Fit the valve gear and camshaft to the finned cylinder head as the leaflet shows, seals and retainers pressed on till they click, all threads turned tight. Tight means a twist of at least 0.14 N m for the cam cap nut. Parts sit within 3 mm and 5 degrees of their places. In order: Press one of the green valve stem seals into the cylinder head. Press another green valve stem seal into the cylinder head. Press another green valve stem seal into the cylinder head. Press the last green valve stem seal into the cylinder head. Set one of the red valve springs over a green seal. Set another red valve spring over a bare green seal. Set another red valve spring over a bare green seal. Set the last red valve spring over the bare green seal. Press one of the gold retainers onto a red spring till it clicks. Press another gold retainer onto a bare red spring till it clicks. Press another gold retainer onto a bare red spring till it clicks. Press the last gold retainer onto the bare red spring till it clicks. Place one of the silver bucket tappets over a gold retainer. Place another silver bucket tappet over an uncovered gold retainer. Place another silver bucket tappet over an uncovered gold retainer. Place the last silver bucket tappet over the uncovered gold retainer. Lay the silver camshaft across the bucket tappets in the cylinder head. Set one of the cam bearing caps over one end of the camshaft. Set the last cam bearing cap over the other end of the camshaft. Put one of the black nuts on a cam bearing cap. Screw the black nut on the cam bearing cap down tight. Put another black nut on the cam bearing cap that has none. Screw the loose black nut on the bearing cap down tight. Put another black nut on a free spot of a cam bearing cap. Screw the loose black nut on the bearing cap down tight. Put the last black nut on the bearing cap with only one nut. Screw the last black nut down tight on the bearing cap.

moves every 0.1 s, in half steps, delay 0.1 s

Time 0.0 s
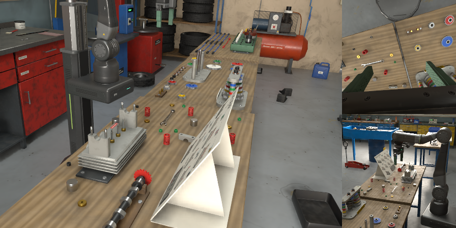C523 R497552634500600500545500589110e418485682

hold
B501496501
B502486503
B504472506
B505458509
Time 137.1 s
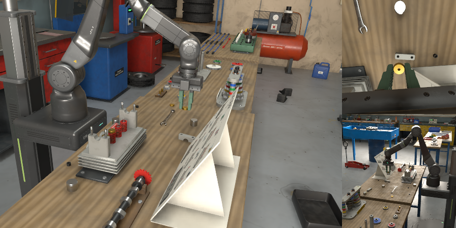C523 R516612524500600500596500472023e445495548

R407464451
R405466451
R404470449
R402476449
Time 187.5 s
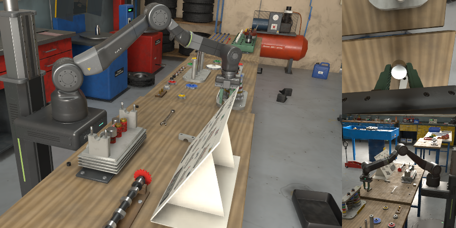C523 R569629591500600500596500472031e485531580

R416466426
R416466426
R416468426
R416468424
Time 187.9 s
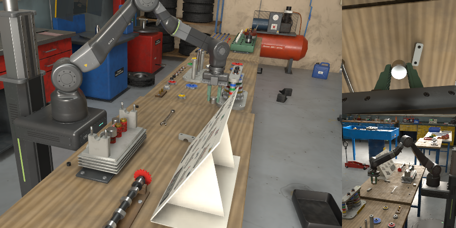C523 R553623577500600500596500472031e476518574

R416466424
R418466424
R418468426
R416468426
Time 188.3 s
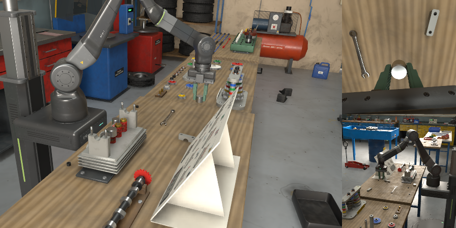C523 R536617562500600500596500472031e463505565

R416468426
R418466426
R418468426
R416468424
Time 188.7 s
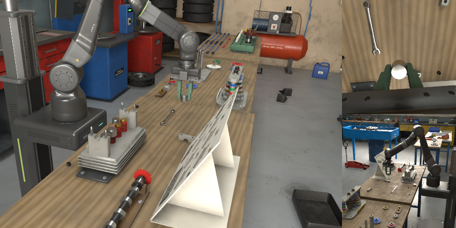C523 R519610546500600500596500472031e448496557

R416468424
R416468426
R418468426
R418470426
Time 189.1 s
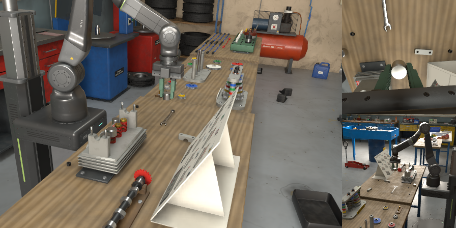C523 R501604530500600501596500472031e432490552

R418474424
R416480424
R416488424
R416500424
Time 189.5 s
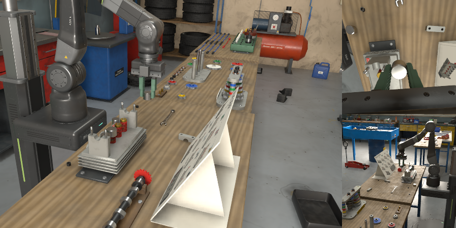C523 R481599513500600501596500472031e415486549

R418516424
R422532428
R436546440
R453552455
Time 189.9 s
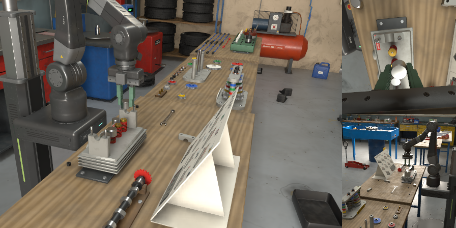C523 R466604499500600501596500471031e413486547

R475552475
R492544490
R500526500
R500508502
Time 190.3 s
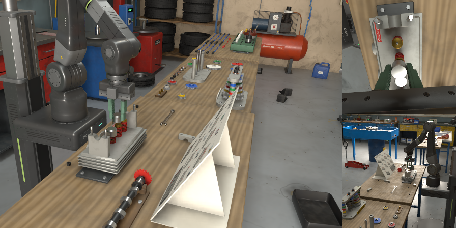C523 R461614495500600500596500472031e419487542

hold
hold
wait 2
R502500502
hold
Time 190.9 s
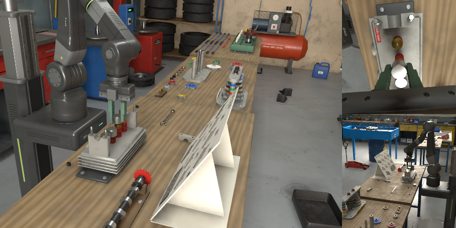C523 R461614495500600500596500472031e420487541

hold
hold
R500510502
R500520502
R498524500
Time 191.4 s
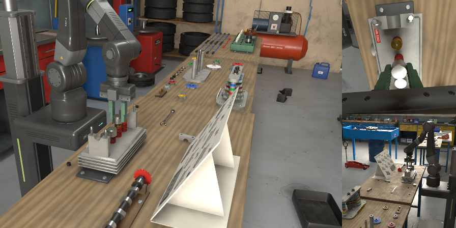C523 R462616495500600500596500472031e422488540

R498522500
R498514500
hold
hold
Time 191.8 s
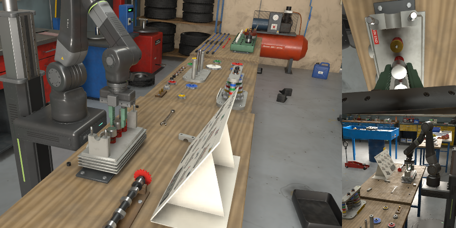C523 R462620495500600500596500472031e424488538

R500498502
R500500502
R500506502
R498512500
R500510500
